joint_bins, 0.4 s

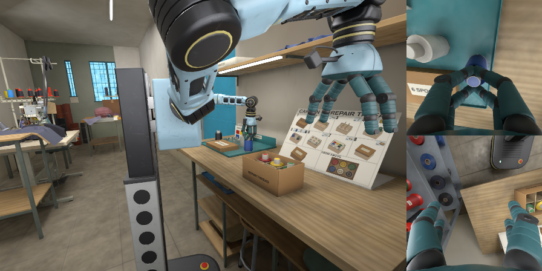R joints 31 114 -12 110 -63 101 104, 335 -441 296, 0 0 -100, 0 100 0, 112, tips 19 -66 131, 19 66 131, -19 66 131, -19 -66 131. L joints 93 58 -98 95 -93 89 -39, 493 322 93, -3 11 -99, 25 -96 -12, 0, tips 19 4 130, 19 -6 131, -19 -5 130, -19 5 130. Torso joints 672. Base. Camera -2 -739 354, 19 96 -20, 98 -20 -5

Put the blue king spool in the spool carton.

128 128 128 128 128 128 128 255 128 128 128 128 128 128 128 128 128 128 128 128 131 128 130 130 130 132 129 0 128 128 128 128 128 128 128 128 128 128 128 128 128 128 128 128
